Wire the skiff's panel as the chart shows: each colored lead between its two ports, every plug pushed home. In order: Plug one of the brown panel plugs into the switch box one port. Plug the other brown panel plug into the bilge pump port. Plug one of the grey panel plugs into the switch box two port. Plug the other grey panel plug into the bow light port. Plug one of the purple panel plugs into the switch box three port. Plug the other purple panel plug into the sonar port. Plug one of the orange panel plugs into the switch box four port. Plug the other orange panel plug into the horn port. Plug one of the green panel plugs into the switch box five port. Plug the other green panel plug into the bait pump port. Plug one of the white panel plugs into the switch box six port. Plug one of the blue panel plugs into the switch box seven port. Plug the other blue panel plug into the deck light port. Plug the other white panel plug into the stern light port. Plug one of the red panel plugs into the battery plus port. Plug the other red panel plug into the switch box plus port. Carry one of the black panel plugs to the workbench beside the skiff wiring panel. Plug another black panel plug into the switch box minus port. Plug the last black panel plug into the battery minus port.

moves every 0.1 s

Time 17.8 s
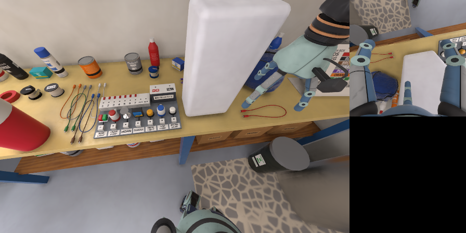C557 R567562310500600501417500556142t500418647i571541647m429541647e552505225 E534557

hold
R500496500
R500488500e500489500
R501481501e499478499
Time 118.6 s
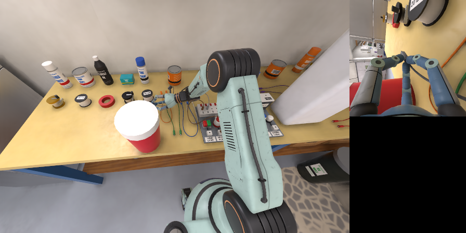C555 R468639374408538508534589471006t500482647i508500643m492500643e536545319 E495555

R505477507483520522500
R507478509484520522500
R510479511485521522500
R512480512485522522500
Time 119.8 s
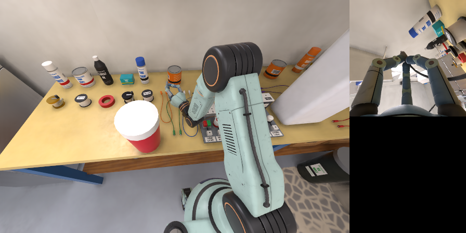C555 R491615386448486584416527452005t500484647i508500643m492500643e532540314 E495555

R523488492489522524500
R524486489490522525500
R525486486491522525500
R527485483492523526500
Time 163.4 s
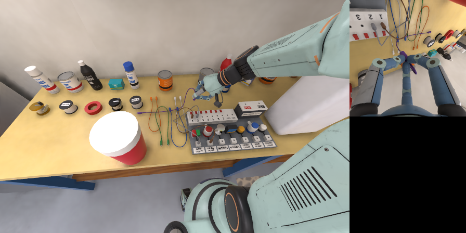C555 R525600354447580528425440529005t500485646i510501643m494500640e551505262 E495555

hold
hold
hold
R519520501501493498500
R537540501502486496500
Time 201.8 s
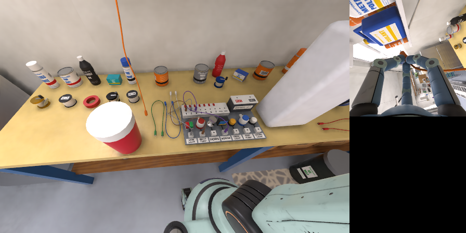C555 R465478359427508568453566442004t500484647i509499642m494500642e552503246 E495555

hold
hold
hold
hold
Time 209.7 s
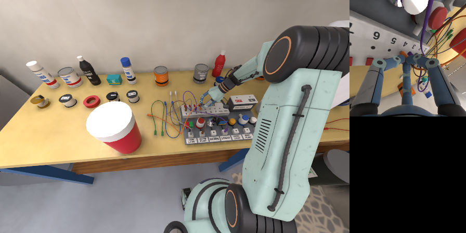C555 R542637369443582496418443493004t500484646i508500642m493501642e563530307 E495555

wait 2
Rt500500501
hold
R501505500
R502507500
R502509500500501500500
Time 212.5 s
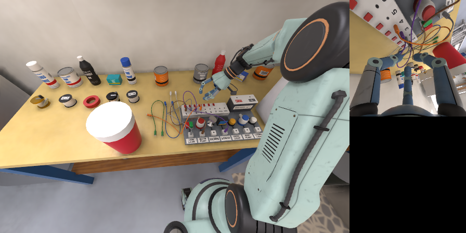C555 R539613369444583499431452446028t500478646i519511647m481511646e560520295 E495555

R463488497520475501500
R461494496520474500500
R460499497521474500500
R460502497520474500500
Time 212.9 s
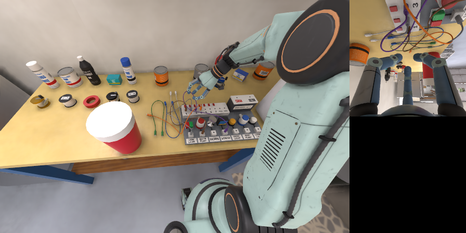C555 R522611368443582503459475412028t500478646i519511647m481511646e554517290 E495555

R459505496520474499500
R459508496521475499500
R461509497520475499500
R461510496520474499500
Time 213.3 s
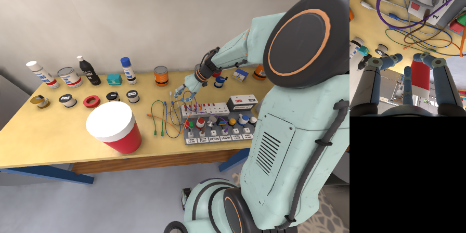C555 R504614366444583505497504400028t500478646i519511647m481511646e547516289 E495555

R462512497520475499500
R461514497521474498500
R462515497521474498500
R463517496520475498500
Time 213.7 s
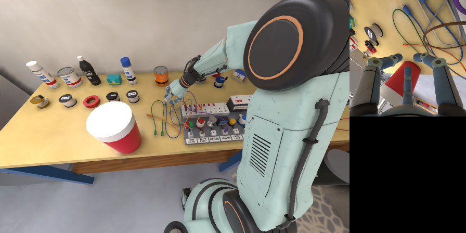C555 R487620365444582509535534413028t500478646i519512647m481511646e541517291 E495555

R465519497520475497500
R465521497520474497500
R466523497520474497500
R470524497520475497500
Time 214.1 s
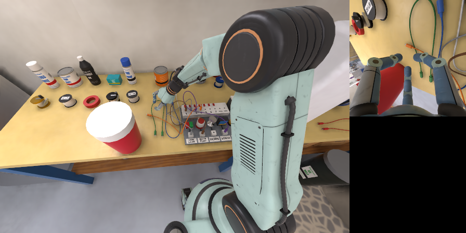C555 R472630364444582512566552446028t500478646i519512647m481511646e533521295 E495555

R476524498519478497500
R481523498516481497500
R488518498511486498500
R494512499507491499500
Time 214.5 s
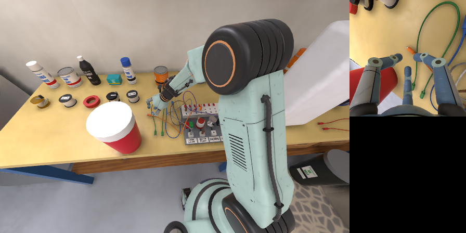C555 R465639363444582514578557476028t500478646i519512647m481511646e527526298 E495555

R498506500
R500501500501499500500
R500500500
R500500500
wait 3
R497503501
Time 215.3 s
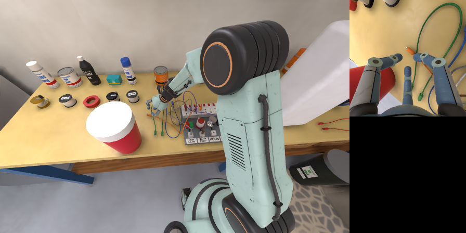C555 R464640363444582515579558479028t500478646i519512647m481511646e527526299 E495555

R493506502500501500500
R487511503
R484515504500501500500
R484518504500502500500
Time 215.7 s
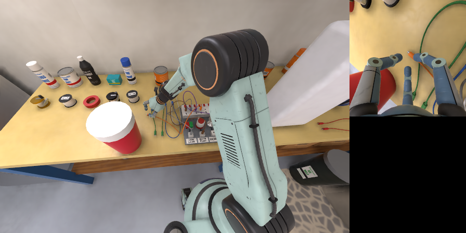C555 R459645365445582515579557478028t500478646i519512647m481511646e523530302 E495555

R487518503
R491517502
R496516501
R498512501
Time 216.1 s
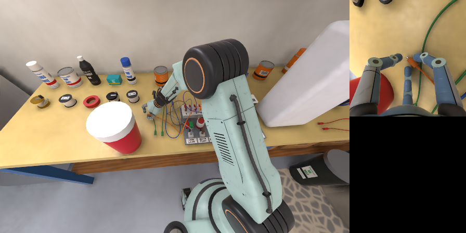C555 R456653365445582516579557477028t500478646i519512647m481511646e519535305 E495555

R500508500
R500505500
R500505500
Rm500502501
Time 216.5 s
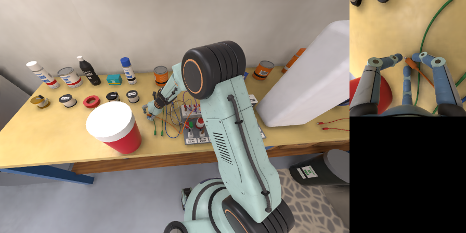C555 R455654366445582516578558477026t500478646i519508646m481508646e518537307 E495555

R499504500m500503501
Ri501504501
Ri501505502m500505502
R499504500500500500500i491498501m509498501
Ri487495496m513495496
Ri488496496m512496496
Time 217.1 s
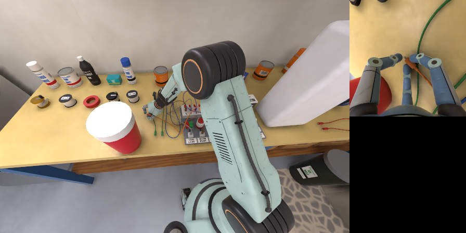C555 R456655365445582516578558477017t500478646i513504645m487505645e518537307 E495555

Ri495500499m504500499
Ri495503500m504503500
hold
R499501500i496502499m503503500
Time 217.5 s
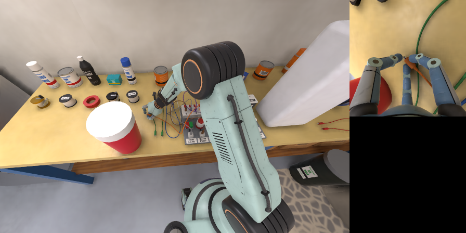C555 R455654366445582516578558477016t500478646i513505645m487505645e518537307 E495555

hold
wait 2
Ri483493490m517493490
hold
hold
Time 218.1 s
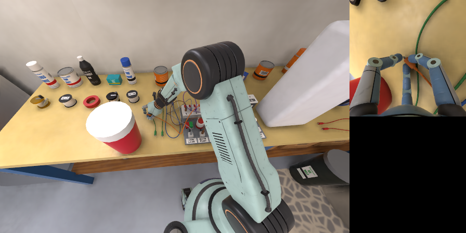C555 R455655365445582516578558477015t500478646i512502644m488502644e518537307 E495555

Ri485498492m516497492
hold
hold
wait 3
R500499500
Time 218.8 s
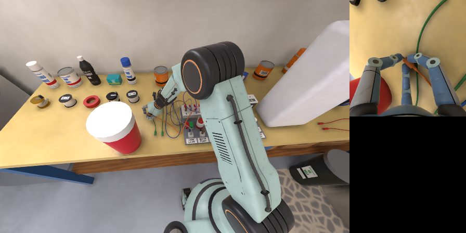C555 R455655365445582516578558477014t500478646i512501644m488501644e518537307 E495555

R500497500
R500494500
R500490500
R496486502500499500500
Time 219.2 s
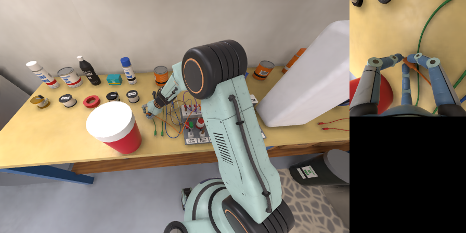C555 R455652365445582516578558477014t500478646i512501644m488501644e519536305 E495555

R491484504500498500500
R484489507500496500500
R479496510500494500500
R477506510500494500500
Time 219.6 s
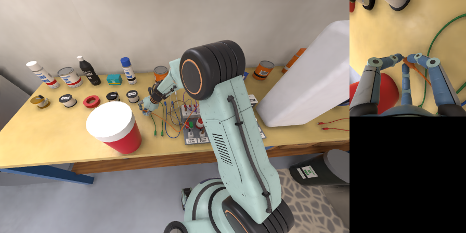C555 R449648368444582513580558482014t500478646i512501644m488501644e517537306 E495555

R479512510500495501500
R486514506500496501500
R494511503
R498507501
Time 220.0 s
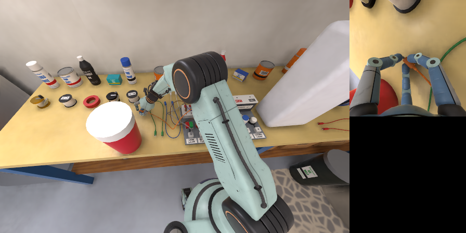C555 R443653371443582510580558486014t500478646i512501644m488501644e513544310 E495555

R500504500
hold
hold
hold
Ri492499497m508499497
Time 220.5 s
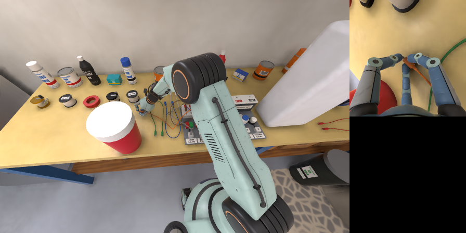C555 R443654371443581510580558486014t500478646i512501644m488501644e513544310 E495555

Ri499500500m501500500
Rt500498500i502501500m498501500
Rt500499500
R500499500t500501500
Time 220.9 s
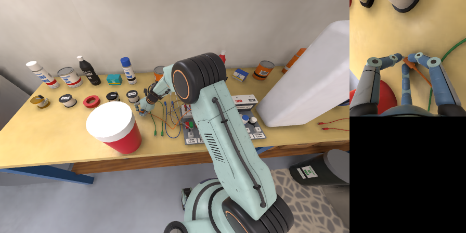C555 R443654371443581510580558486018t500477646i514501644m486502645e513544310 E495555

R500497500
R500493500
R501489500i502502500m498502500
R503484500500500501500i504506501m496506501
